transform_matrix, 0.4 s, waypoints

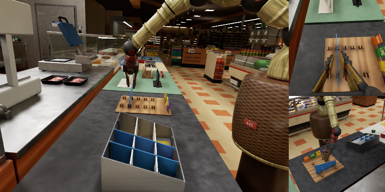R 514 -640 132, -21 -48 -85, -92 39 0, 22. Camera 901 475 425, -38 -88 -30, -92 38 6
matrix: -0.334 -0.920 -0.207 0.514 -0.783 0.393 -0.483 -0.640 0.526 0.001 -0.851 0.132; gripper: 0.022

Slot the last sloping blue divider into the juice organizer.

matrix: -0.335 -0.920 -0.205 0.515 -0.779 0.393 -0.489 -0.640 0.530 -0.004 -0.848 0.086
